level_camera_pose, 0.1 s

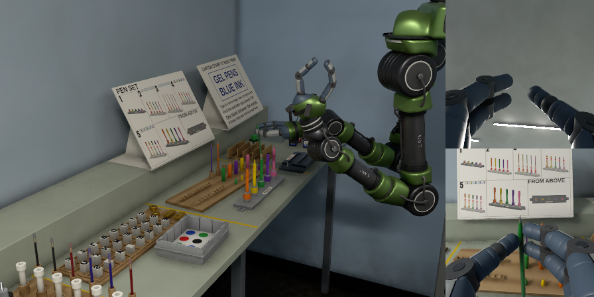R 125 469 1692, -88 14 45, 44 -5 89, 3, tips 0 -9 145, 12 11 147, -12 11 147. L 254 198 1351, 19 -98 -12, -95 -21 22, 16, tips 0 17 145, 12 -16 146, -12 -16 147. Base. Camera 1545, 0 30 95, 100 0 0
R531617673412514545544495589003t500500500i500500500m500500500 L563549588519402488405479522016t500500500i500500500m500500500 B500500500

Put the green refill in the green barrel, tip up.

R532617673411511545545495589000t500503499i500497499m500498499
